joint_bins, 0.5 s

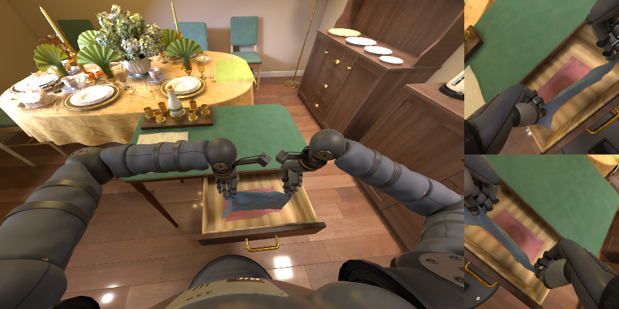R joints 36 60 -40 134 66 -98 54, 352 -226 868, -47 0 -88, 88 11 -46, 0, tips 15 39 123, 22 50 126, 3 44 124, -13 47 122, -27 49 109. L joints 72 17 -85 116 66 -94 90, 355 -34 861, -47 1 -88, -87 13 47, 0, tips 18 -51 123, 20 -65 125, 4 -54 126, -12 -53 122, -28 -56 109. Torso joints 643. Base. Head -6 50. Camera 127 -8 1350, 64 -7 -77, -11 -99 0

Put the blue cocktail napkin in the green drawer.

109 138 125 142 116 142 135 0 128 128 128 128 128 128 128 128 128 128 128 128 128 128 128 119 127 119 140 115 128 142 0 128 128 128 128 128 128 128 128 128 128 128 128 128 128 128 128 128 128 128 128 128
